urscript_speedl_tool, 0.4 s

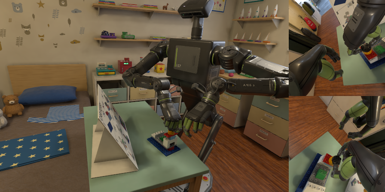R 147 439 716, -6 100 4, 52 7 -85, 16, tips 16 25 107, 17 67 107, 6 45 63, -10 43 56, -22 41 51. L 223 396 639, 1 100 0, 82 -1 58, 30, tips 15 -24 124, 23 -69 125, 7 -70 126, -10 -40 66, -22 -39 59. Base. Camera 553, 1 35 94, 100 -4 0

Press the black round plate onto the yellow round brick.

speedl(in_tool([0.000, 0.000, 0.000, 0.00, 0.00, 0.00]), a=5) # right
rq_move(199) # right
set_thumb([0.000, -0.004, 0.000]) # right
set_index([-0.003, 0.005, 0.000]) # right
set_middle([0.000, -0.003, 0.007]) # right
set_ring([0.000, -0.006, 0.006]) # right
set_little([-0.001, -0.002, 0.002]) # right
speedl(in_tool([0.000, 0.000, 0.000, 0.00, 0.00, 0.00]), a=5) # left
rq_move(174) # left
set_thumb([0.000, 0.000, 0.000]) # left
set_index([0.000, 0.000, 0.000]) # left
set_middle([0.000, 0.000, 0.000]) # left
set_ring([0.000, 0.000, 0.000]) # left
set_little([0.000, 0.000, 0.000]) # left
set_base([0.000, 0.000, 0.000])
